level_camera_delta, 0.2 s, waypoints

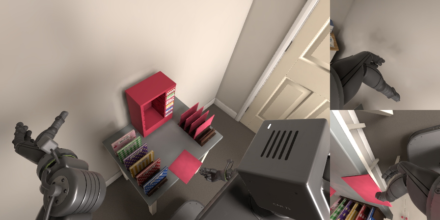R 267 1081 367, -96 0 28, 0 100 0, 39, tips 12 14 105, 20 65 106, 5 65 105, -8 34 55, -18 33 50. L -259 344 222, -19 12 97, 95 -21 22, 81, tips 13 10 103, 18 -89 104, 3 -89 105, -11 -90 102, -24 -88 86. Base. Camera 1076, 3 80 60, 100 -4 0

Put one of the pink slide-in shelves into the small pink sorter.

R494502500500500500490t500507500i500495500m500495500r500500500l501500500 L500500500 B500500500
